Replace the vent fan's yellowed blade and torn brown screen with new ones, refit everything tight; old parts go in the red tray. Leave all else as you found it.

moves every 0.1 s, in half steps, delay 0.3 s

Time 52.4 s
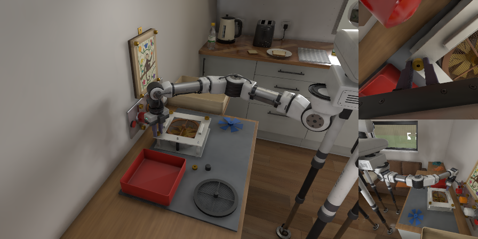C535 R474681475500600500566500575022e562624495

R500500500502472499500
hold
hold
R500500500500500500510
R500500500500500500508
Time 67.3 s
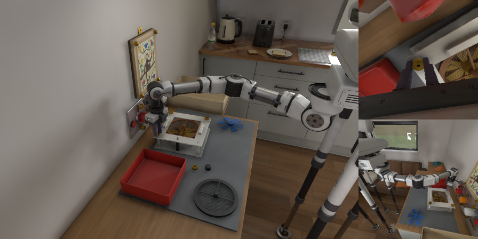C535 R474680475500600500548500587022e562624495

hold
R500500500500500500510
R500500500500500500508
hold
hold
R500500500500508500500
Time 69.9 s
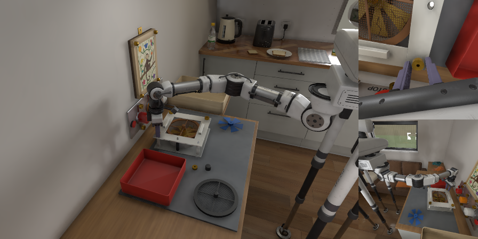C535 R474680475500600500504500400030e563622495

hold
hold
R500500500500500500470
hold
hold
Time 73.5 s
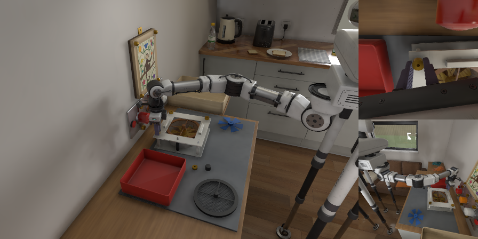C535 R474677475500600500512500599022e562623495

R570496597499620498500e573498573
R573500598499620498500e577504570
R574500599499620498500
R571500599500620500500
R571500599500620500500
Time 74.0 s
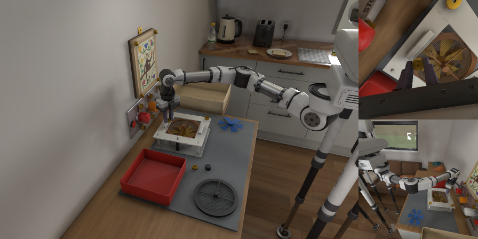C535 R488673494500600500585500553022e575619509

R573502598500620500500
R573506598500620500500
R569518596500620500500
R564536589500620500500
R548568567500620500500
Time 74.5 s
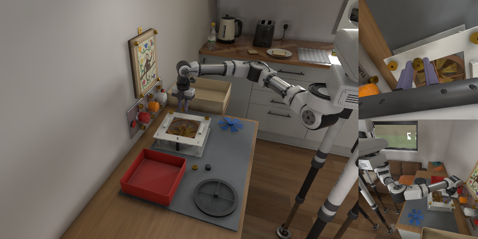C535 R506673520500600500587500451022e595619524

R530596542500616500500
R511600519500598500500
R503584508501576502500
R500556500501542502500
R500532500500516500500
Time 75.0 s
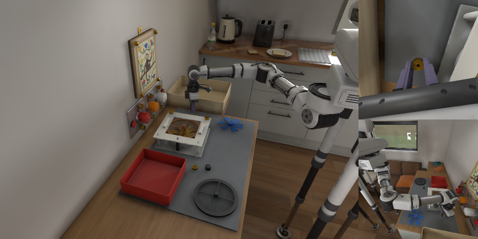C535 R519689538501600500500500400022e608623530

R500514500
hold
hold
R499504498500500500518
hold
hold
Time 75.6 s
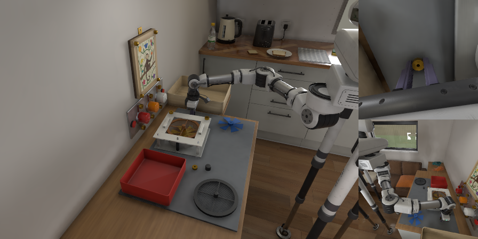C535 R519700538500600500473500404022e608629531

hold
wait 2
R500482500500506500500
R500458500500518500500
R500436500501546502500
R499426498500584500500
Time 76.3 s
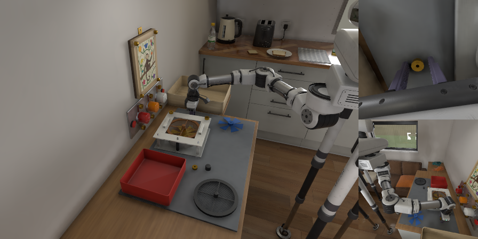C535 R519700538500600500473500404040e608630530

R491426494498610501500
R477430489498620501500
R463440482500622500500e463472482
R450454475500622500500
R439470470500620500500
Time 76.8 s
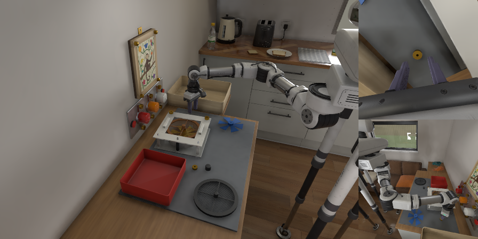C535 R518685537500600500427500431040e608621530

R432480467500620500500
R429488467498620501500
R429494467498622501500
R433498469500622500500
R438500468500620500500
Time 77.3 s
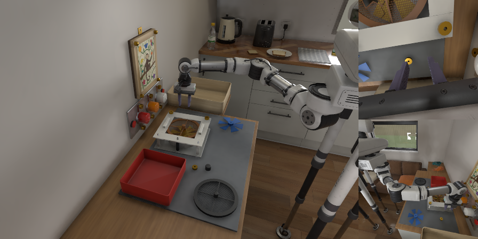C535 R505674531501600500405500532040e595615523

R454502477501594502500
R477502489501550502500
hold
hold
hold
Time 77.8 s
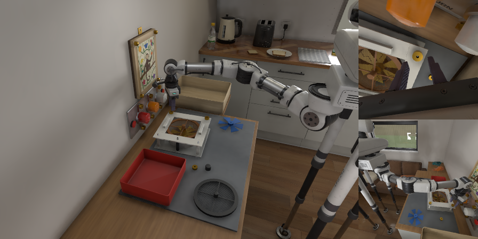C535 R489673523500600500478500597040e579615512

R500514500500490500500
R501530502500484500500
R501538502500480500500
R500532500500480500500
R500520500
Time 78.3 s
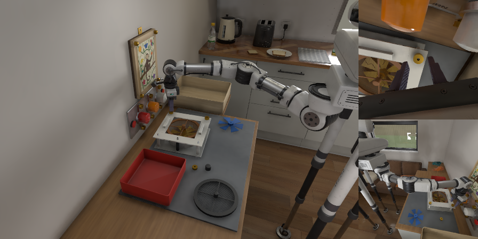C535 R488674523500600500482500598040e578615512

hold
hold
hold
R500500500500500500460
hold
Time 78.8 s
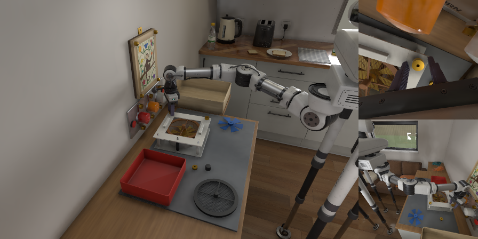C535 R488681523500600500470500595040e578619512

hold
hold
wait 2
R500500500500478500500
R500500500500438500500
R500498500500408500500
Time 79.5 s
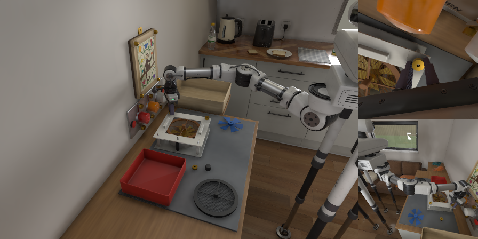C535 R488681523500600500470500595023e578619512

R500498500500398500500
R500498500500398500500
R500498500500398500500
R500498500500398500500
R500498500500398500500
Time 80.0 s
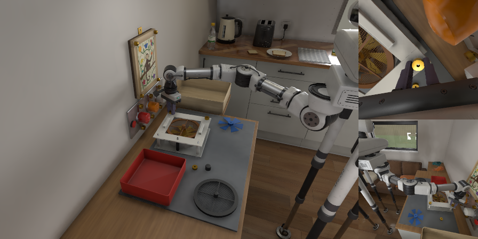C535 R488681523500600500424500565023e578620513

R501498502500398500500
R501498502503398500500
R500498500503420500500
R500498500500458500500
hold
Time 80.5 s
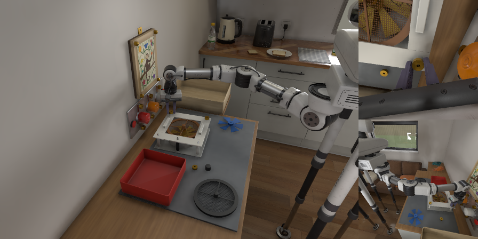C535 R488681523500600500402500480023e578621513

hold
R501498502500500500500
R501498502500500500510
R501498502500500500507
hold
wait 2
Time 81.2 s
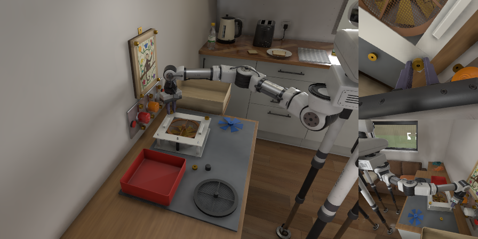C535 R488681523500600500416500446023e578621513

R499502498
R499502498500520500500
R500500500500558500500
R500500500500588500500
R500500500500598500500
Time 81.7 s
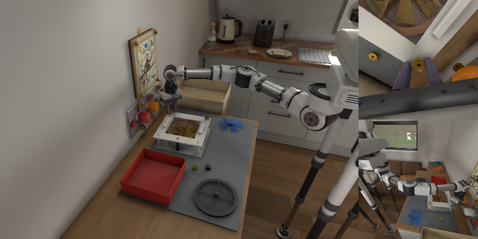C535 R488681523500600500416500446030e578621513

R499500498500598500500
R499500498498598501500
R500500500498598501500
R501500502500598500500
R502500499499598498500
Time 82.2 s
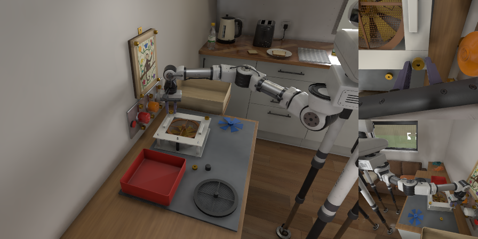C535 R488681523500600500401500513030e578620513

R500500497500598500500
R500500500500578500500
R500500500500540500500
R500500500
hold
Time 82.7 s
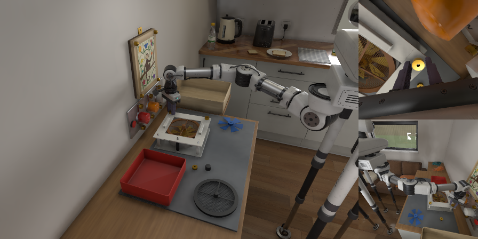C535 R488681523500600500447500585030e578619512

hold
R500500500500500500470
hold
hold
hold
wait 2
